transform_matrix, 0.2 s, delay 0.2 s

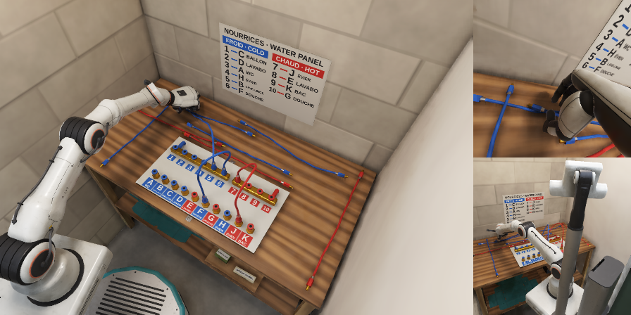R 958 -103 44, 27 5 -96, 72 -67 17, 10, tips 24 44 155, 25 89 157, 9 62 105, -14 57 94, -30 55 85. Base. Camera -62 -603 1124, 58 14 -80, 24 -97 0
matrix: 0.641 0.719 0.268 0.958 0.737 -0.675 0.046 -0.103 0.214 0.168 -0.962 0.044; gripper: 0.010; thumb: 0.024 0.044 0.155; index: 0.025 0.089 0.157; middle: 0.009 0.062 0.105; ring: -0.014 0.057 0.094; little: -0.030 0.055 0.085
base: 0.000 0.000 0.000

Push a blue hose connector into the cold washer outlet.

matrix: 0.634 0.724 0.273 0.974 0.742 -0.669 0.050 -0.087 0.219 0.171 -0.961 0.021; gripper: 0.009; index: 0.025 0.088 0.157; little: -0.030 0.056 0.084
